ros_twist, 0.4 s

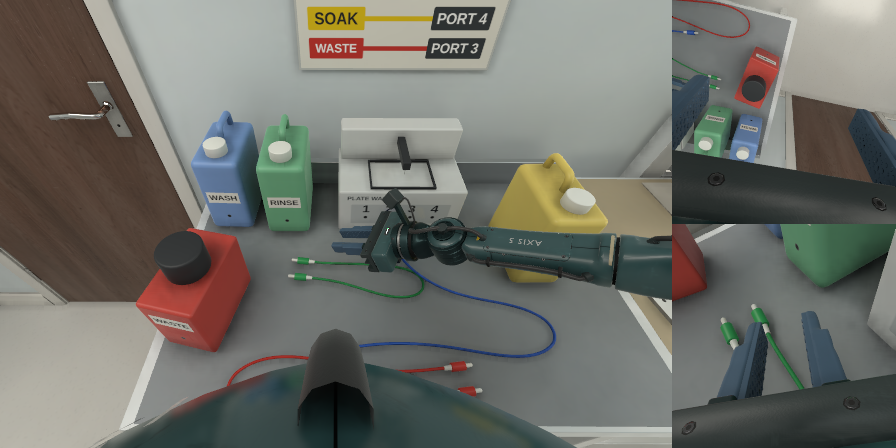R 517 -14 78, 38 81 -45, 91 -41 3, 29. L 206 286 616, 0 0 -100, 0 100 0, 110. Base. Head 0 48. Camera 108 0 580, 67 0 -74, 0 -100 0

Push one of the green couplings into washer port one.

right_twist: {linear: {x: -0.010, y: 0.049, z: -0.028}, angular: {x: -0.23, y: 0.13, z: 0.61}}
right_gripper: {position: 0.029}
left_twist: {linear: {x: 0.000, y: 0.000, z: 0.000}, angular: {x: 0.00, y: 0.00, z: 0.00}}
left_gripper: {position: 0.110}
cmd_vel: {linear: {x: 0.000, y: 0.000}, angular: {z: 0.000}}
head: {pan: 0.00, tilt: 0.00}
